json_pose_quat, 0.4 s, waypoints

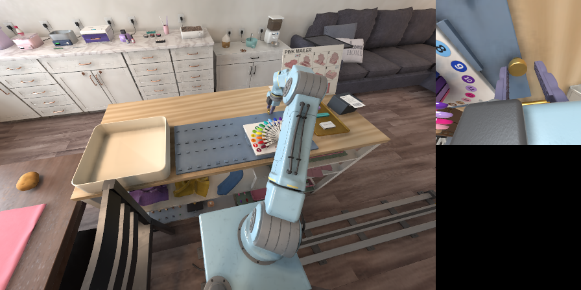R 641 -281 42, -1 1 -100, 99 -11 -1, 40. Camera 14 169 608, 61 -12 -78, -20 -98 0
{"arm": {"position": [0.641, -0.281, 0.042], "rotation": [0.006, -0.746, -0.666, 0.000], "gripper": 0.040}}

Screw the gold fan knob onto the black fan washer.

{"arm": {"position": [0.642, -0.282, 0.037], "rotation": [0.005, -0.747, -0.664, 0.000], "gripper": 0.000}}
